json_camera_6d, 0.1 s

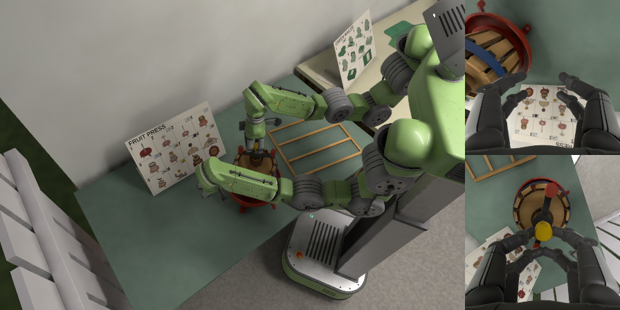R 75 -34 1152, 0 58 82, 13 81 -57, 20, tips 19 -16 146, 18 20 146, -18 5 142, -18 -4 142. L -61 116 1170, 1 26 97, -88 46 -11, 51, tips 18 33 146, 18 -33 146, -18 -34 146, -18 33 146. Base. Camera 1220, 0 -56 -83
{"right": {"position": [0.075, -0.034, 1.152], "rotation": [0.992, -0.103, 0.072, 0.126, 0.811, -0.571], "gripper": 0.020, "thumb": [0.019, -0.016, 0.146], "index": [0.018, 0.020, 0.146], "middle": [-0.018, 0.005, 0.142], "ring": [-0.018, -0.004, 0.142]}, "left": {"position": [-0.061, 0.116, 1.170], "rotation": [0.473, 0.850, -0.232, -0.881, 0.459, -0.115], "gripper": 0.051, "thumb": [0.018, 0.033, 0.146], "index": [0.018, -0.033, 0.146], "middle": [-0.018, -0.034, 0.146], "ring": [-0.018, 0.033, 0.146]}, "base": [0.000, 0.000, 0.000]}

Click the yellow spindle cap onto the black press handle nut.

{"right": {"position": [0.075, -0.030, 1.159], "rotation": [0.992, -0.103, 0.072, 0.126, 0.811, -0.572], "gripper": 0.005, "thumb": [0.019, 0.017, 0.127], "index": [0.018, -0.028, 0.115], "middle": [-0.018, -0.029, 0.117], "ring": [-0.018, 0.029, 0.117]}, "left": {"position": [-0.061, 0.116, 1.170], "rotation": [0.473, 0.850, -0.232, -0.881, 0.458, -0.115], "gripper": 0.051, "thumb": [0.018, 0.033, 0.146], "index": [0.018, -0.034, 0.146], "middle": [-0.018, -0.034, 0.146], "ring": [-0.018, 0.035, 0.146]}, "base": [0.000, 0.000, 0.000]}
